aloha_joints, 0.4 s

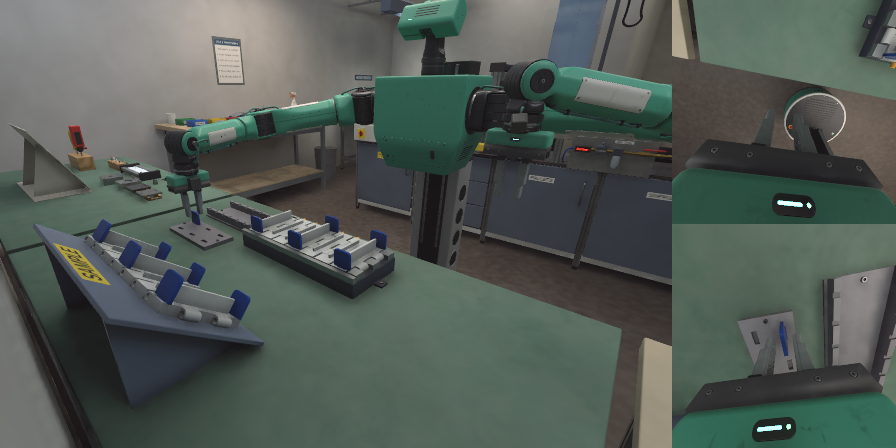R joints 77 47 -78 67 -99 88 -70, 711 -422 52, -1 0 -100, -100 0 1, 26. L joints 94 80 -80 128 -81 100 50, 417 378 210, 0 0 -100, 1 -100 0, 26. Torso joints 601. Base. Camera 1154 556 409, -69 -61 -38, -66 75 0
[1.634, 1.394, -1.394, 2.234, -1.413, 1.745, 0.866, 0.24, 1.340, 0.813, -1.370, 1.163, -1.724, 1.537, -1.230, 0.24, 0.601, 0.000, 0.000, 0.000]

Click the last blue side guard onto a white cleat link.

[1.634, 1.394, -1.394, 2.234, -1.413, 1.745, 0.866, 0.24, 1.339, 0.812, -1.370, 1.162, -1.724, 1.536, -1.231, 0.00, 0.601, 0.000, 0.000, 0.000]
